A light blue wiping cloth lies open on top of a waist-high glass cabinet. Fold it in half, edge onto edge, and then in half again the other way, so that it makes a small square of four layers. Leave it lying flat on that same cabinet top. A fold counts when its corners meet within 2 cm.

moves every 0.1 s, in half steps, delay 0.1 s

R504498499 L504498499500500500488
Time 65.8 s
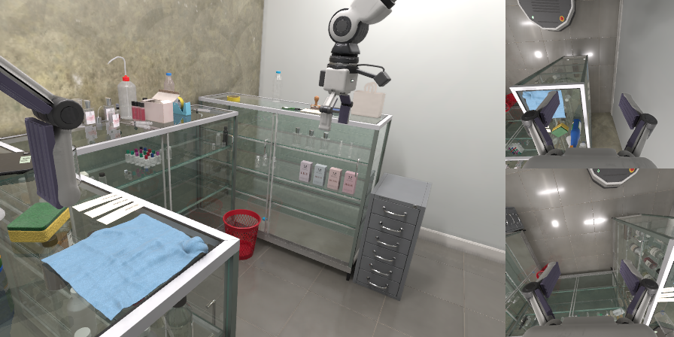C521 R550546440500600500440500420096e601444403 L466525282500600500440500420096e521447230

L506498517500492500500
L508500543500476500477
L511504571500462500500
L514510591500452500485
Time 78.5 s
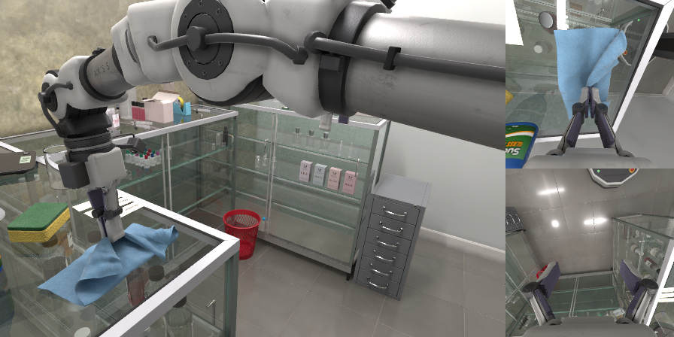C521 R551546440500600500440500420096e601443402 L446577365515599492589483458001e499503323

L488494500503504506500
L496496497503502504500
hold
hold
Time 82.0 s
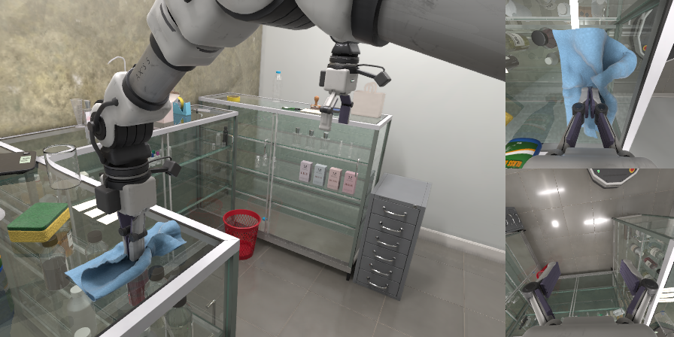C521 R551546440500600500440500420096e601443402 L454586366500600500583500444001e506487325

L508494499500502500511
L504492499
L502492498500500498516
L502490498
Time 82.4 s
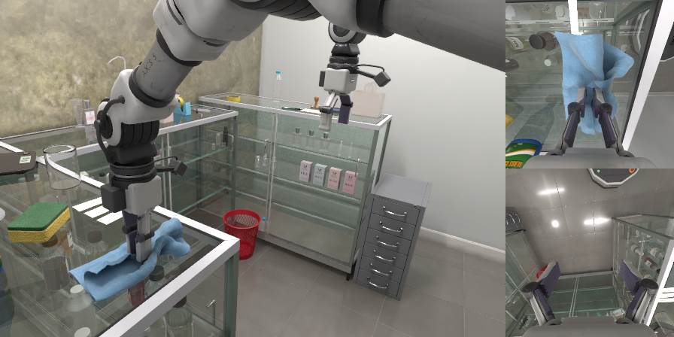C521 R550546440500600500440500420096e601443402 L456586366499600500582501442012e507485325

L502486498500500500500
L504468497500502500500
L505450491500506500508
L507438473500514500500
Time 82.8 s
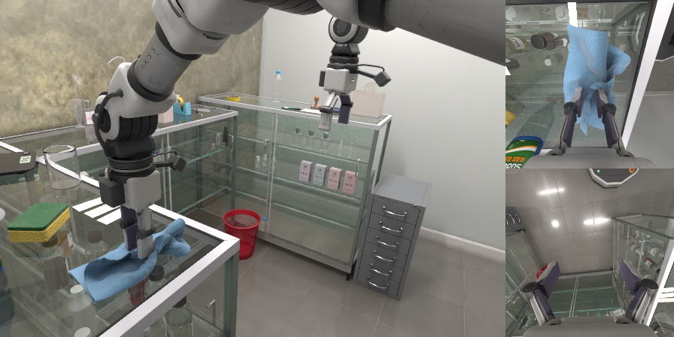C521 R550546440500600500440500420096e601443402 L456583366500600500581500442022e507483325

L508438451500524500500
L511458432500528500500
L512482426500526500500
L512498436500520500500
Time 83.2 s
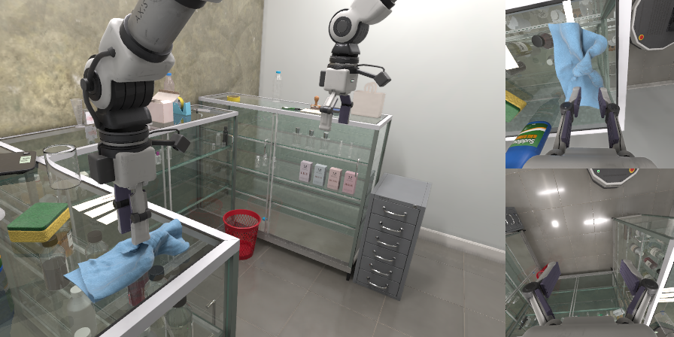C521 R551546440500600500440500420096e601443402 L458571356500600500570501429030e509468315

L510502454498512500500
L507502475498506500500
hold
hold
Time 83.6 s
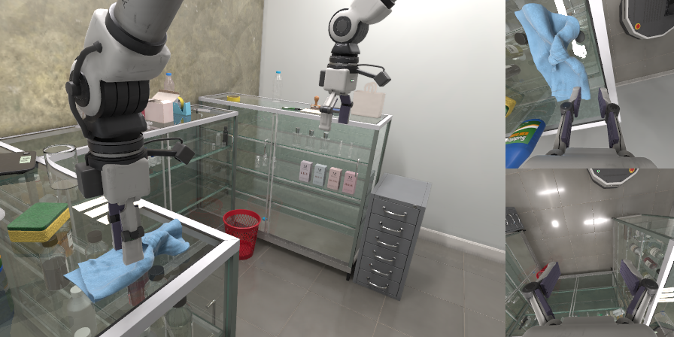C521 R550546440500600500440500420096e601443402 L459571348499600501564501423030e508465312

hold
L502498498
hold
L509498507
L522498525500496500500
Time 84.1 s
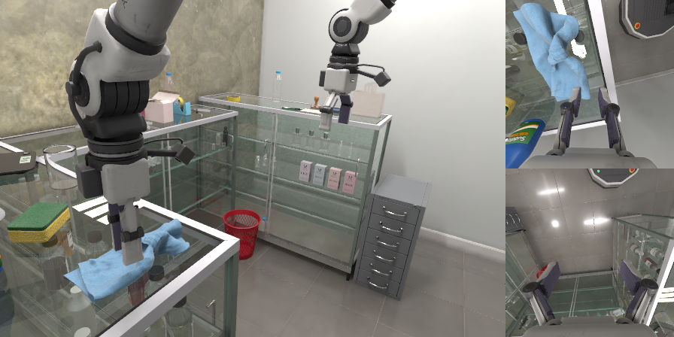C521 R550546440500600500440500420096e601443402 L459571348500600500564500423030e508465311

L536498546500494500500
L547500562500492500500
L551500568500490500500
L549500564500490500500
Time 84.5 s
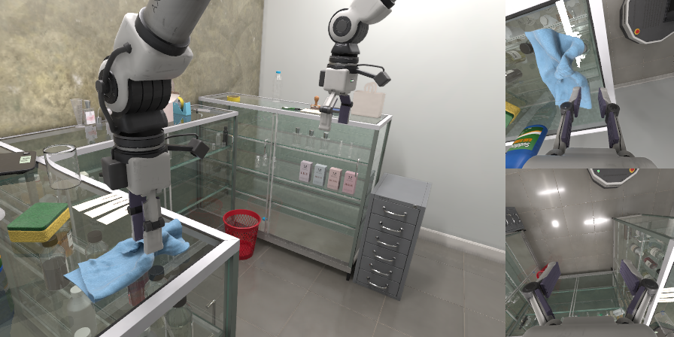C521 R550546440500600500440500420096e601443402 L466572358499600500568500426030e516466322

L543500553502492498500
L534500540502494498500
L519500524
hold
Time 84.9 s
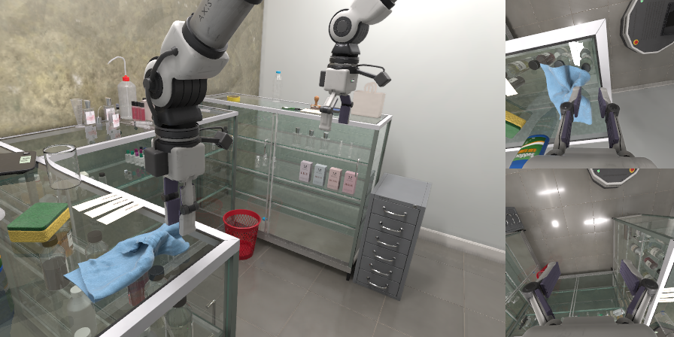C521 R551546440500600500440500420096e601443402 L474572368500600499572500430030e521467328

hold
hold
L504520497
L506542499
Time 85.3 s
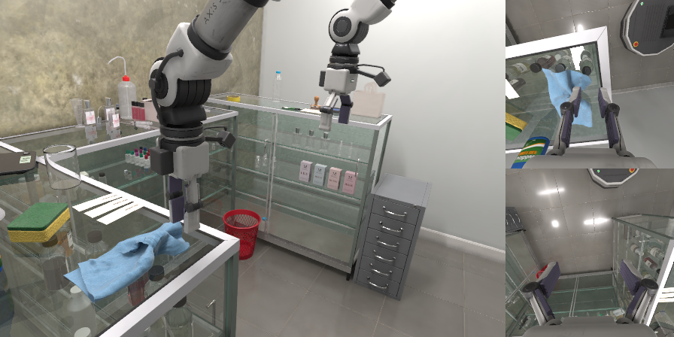C521 R550546440500600500440500420096e601443402 L475572369500600500572500430030e522468329

L506552499
L502550498
L501538496
L501528496
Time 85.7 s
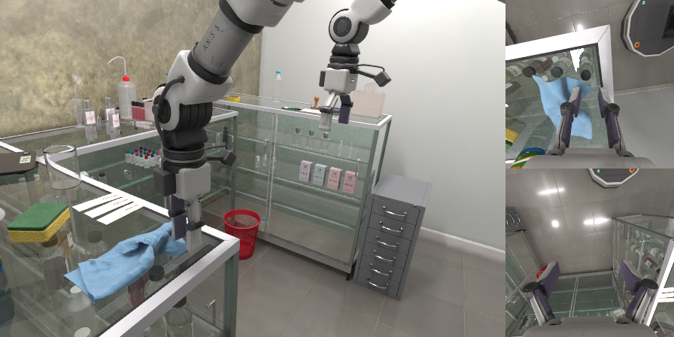C521 R551546440500600500440500420096e601443402 L475582370500600500572500430030e519474331

L504522497
L502518498500500500490
L498510500
L496508503500500500483
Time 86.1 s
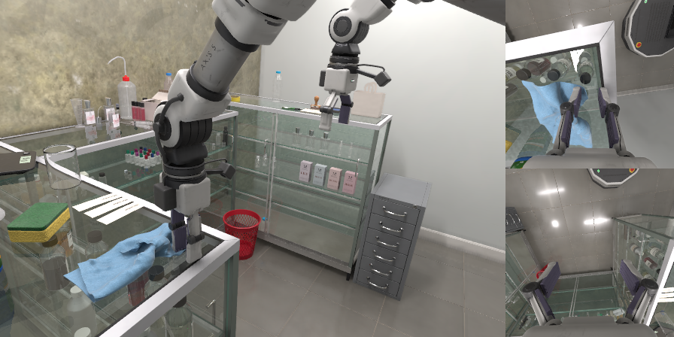C521 R551546440500600500440500420096e601443402 L475587370500600500572500430026e518477332

L495508505
L495508505500500498490
L495508505
L497508504
